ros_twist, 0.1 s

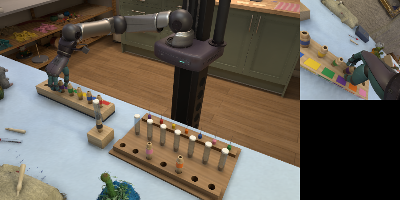R 605 -242 75, 0 -6 -100, 99 16 -1, 29, tips 16 22 125, 25 66 125, 5 67 125, -10 42 57, -22 41 51. Base. Camera 1062 639 666, -63 -52 -58, -64 77 1

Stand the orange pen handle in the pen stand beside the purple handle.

twist: {linear: {x: 0.000, y: 0.007, z: 0.079}, angular: {x: 0.00, y: 0.00, z: 0.00}}
gripper: {position: 0.057}
thumb: {thumb_x: 0.000, thumb_y: 0.016, thumb_z: 0.000}
index: {index_x: 0.000, index_y: 0.000, index_z: 0.000}
middle: {middle_x: 0.005, middle_y: -0.010, middle_z: 0.005}
ring: {ring_x: 0.000, ring_y: 0.000, ring_z: 0.000}
little: {little_x: 0.000, little_y: 0.000, little_z: 0.000}
cmd_vel: {linear: {x: 0.000, y: 0.000}, angular: {z: 0.00}}
